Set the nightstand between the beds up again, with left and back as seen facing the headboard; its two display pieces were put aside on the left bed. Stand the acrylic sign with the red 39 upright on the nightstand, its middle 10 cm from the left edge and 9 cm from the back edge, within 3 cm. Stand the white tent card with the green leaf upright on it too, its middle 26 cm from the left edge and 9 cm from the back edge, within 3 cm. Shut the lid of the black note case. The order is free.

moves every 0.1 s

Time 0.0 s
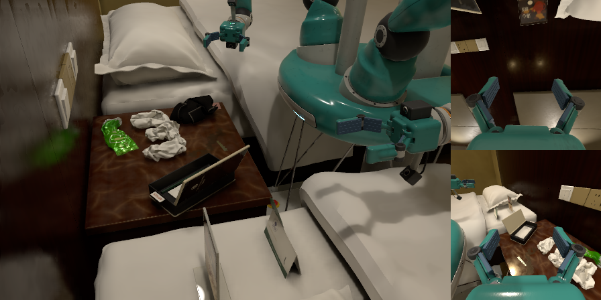C535 R496598522473507404404498527096e515524597 L548589380402507482516486402096e606512395

R500499500 L500499500
L499501499499502498500
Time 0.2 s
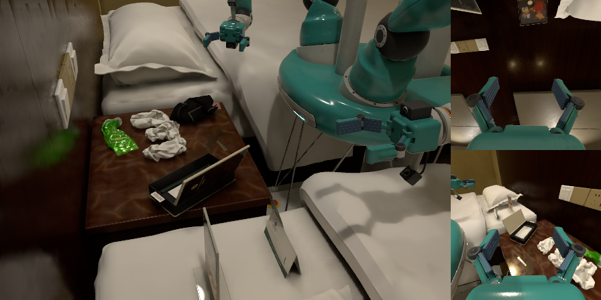C535 R496598522473507404404498527096e515524597 L548589380402507483516486402096e606512395

L497504498497505496494
L495508496495509494500
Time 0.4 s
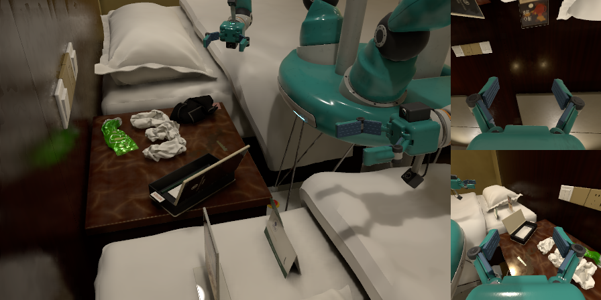C535 R496598522473507404404498527096e515524597 L548590379401509486513484402096e605512395

L494512495493511491490
L493513494493512490500
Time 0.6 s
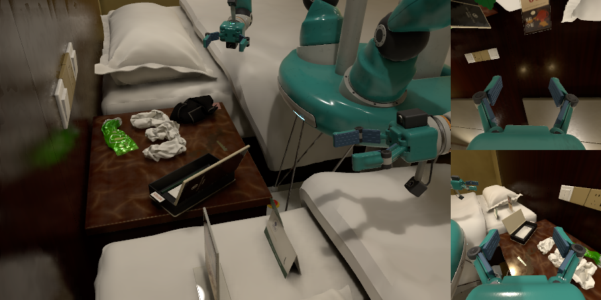C535 R496598522473507404404498527096e515524597 L546593378402517495501477403086e604512395

L493512494493513490496
L493513494492513490500
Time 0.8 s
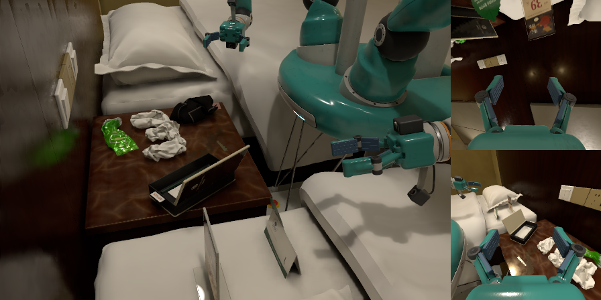C535 R496598522473507404404498527096e515524597 L544596377403524504489472405083e603513394

L493514494492513490495
L493513494492513489500
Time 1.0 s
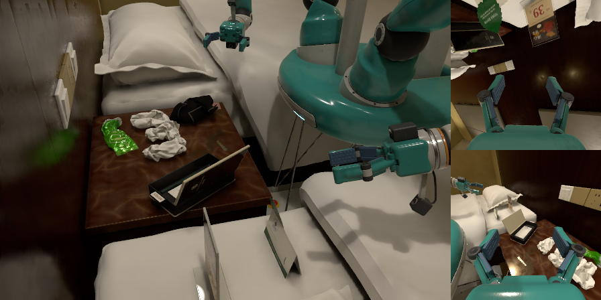C535 R496598522473507404404498527096e515524597 L543599375406531512478468408078e601513393

L493513494492512489496
L493513494492512490500
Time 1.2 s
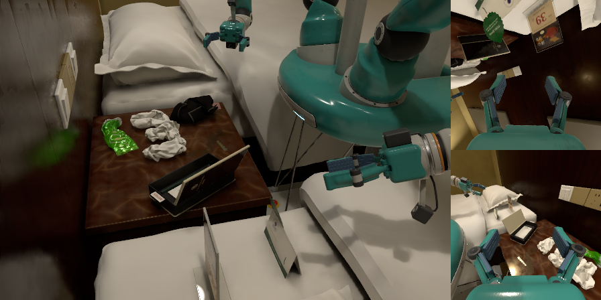C535 R496598522473507404404498527096e515524597 L542601374409538517470465411075e599513393

L494513494493513490496
L494513494493513490500
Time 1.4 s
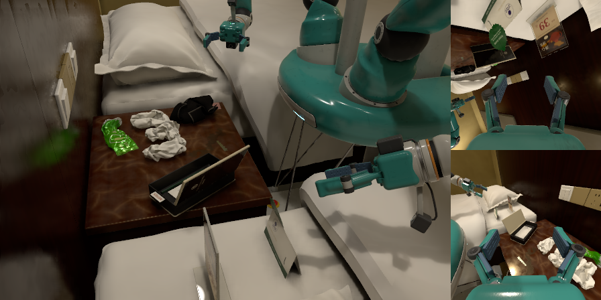C535 R496598522473507404404498527096e515524597 L540605373415547525456463418071e597514392

L494513495492513490495
L494513495492513490500
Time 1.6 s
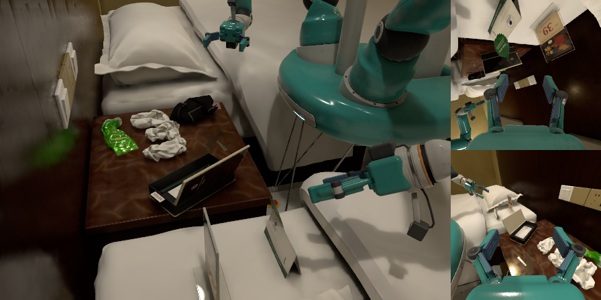C535 R496598522473507404404498527096e515524597 L538608372422554530445462426066e595515391

L494513495492512489496
L494513497492512489500
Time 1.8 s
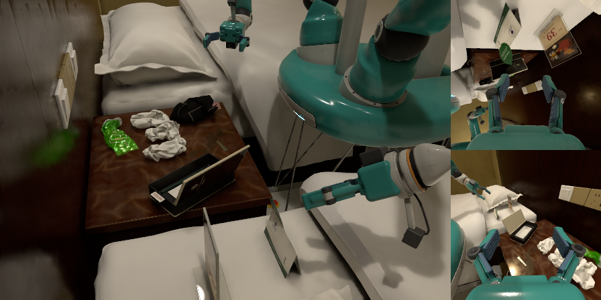C535 R496598522473507404404498527096e515524597 L537612371429562533436462433063e592516391

L494513498492513490496
L495514499493513490500
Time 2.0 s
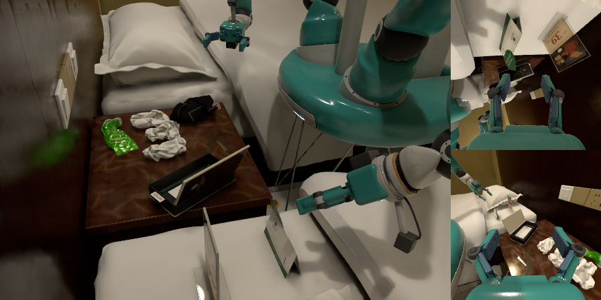C535 R496598522473507404404498527096e515524597 L536614370435568535429463440059e590517390

L495514500493513490496
L495514501492513490500
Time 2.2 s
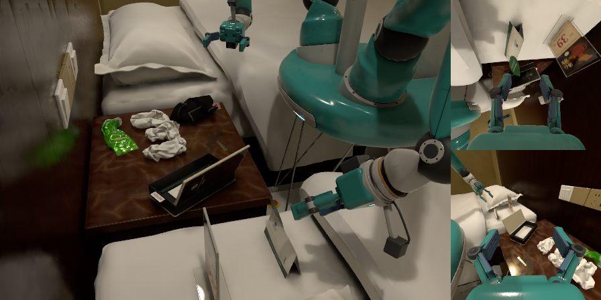C535 R496598522473507404404498527096e515524597 L535618370446575538419466452055e587518389

L495514502492513490496
L496513502492512490500
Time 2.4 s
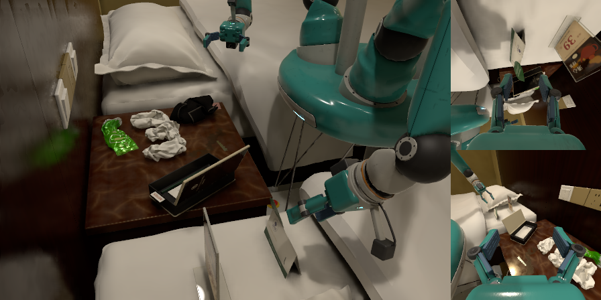C535 R496598522473507404404498527096e515524597 L534621371453580538414469459052e583519389

L497511502493511491500
L498510503494509493500
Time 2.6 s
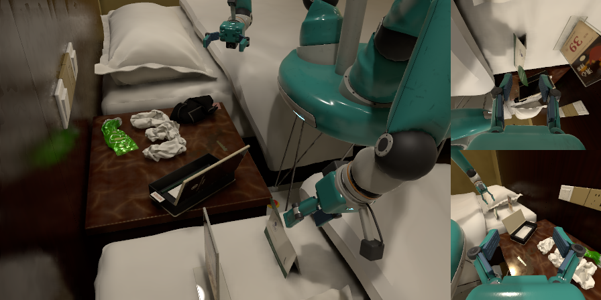C535 R496598522473507404404498527096e515524597 L533624371464586537408474470052e581519389

L498508503495507494500
L498505503497505496500
